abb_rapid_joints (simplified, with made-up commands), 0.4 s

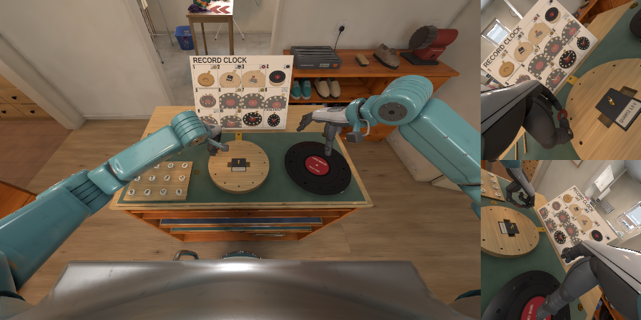R joints 45 55 -36 121 60 -76 18, 464 -230 176, 0 0 -100, 86 51 0, 96, tips 15 -12 123, 21 106 124, 4 106 125. L joints 50 27 -58 106 24 -83 50, 505 89 82, 0 0 -100, -98 18 0, 10, tips 17 -29 107, 18 -63 108, 6 -45 66. Torso joints 366. Base. Head 0 55. Camera 121 0 551, 57 0 -82, 0 -100 0
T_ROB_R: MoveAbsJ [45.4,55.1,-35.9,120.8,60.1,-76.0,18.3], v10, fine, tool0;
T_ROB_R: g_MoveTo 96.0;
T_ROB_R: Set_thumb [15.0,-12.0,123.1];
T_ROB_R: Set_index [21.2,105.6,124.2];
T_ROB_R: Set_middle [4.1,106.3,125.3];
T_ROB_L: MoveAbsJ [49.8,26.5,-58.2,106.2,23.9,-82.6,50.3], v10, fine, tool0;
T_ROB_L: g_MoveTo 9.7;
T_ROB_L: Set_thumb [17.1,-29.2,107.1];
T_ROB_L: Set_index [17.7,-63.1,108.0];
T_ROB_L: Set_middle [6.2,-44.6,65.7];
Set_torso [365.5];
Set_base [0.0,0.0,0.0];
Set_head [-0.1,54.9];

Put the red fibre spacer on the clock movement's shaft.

T_ROB_R: Set_index [21.2,105.6,124.3];
T_ROB_L: MoveAbsJ [50.1,17.3,-64.1,105.2,19.2,-85.8,54.1], v300, fine, tool0;
T_ROB_L: g_MoveTo 5.7;
T_ROB_L: Set_thumb [17.2,-31.2,106.1];
T_ROB_L: Set_index [18.3,-59.7,106.4];
T_ROB_L: Set_middle [6.2,-44.2,66.7];
Set_head [-0.2,55.0];
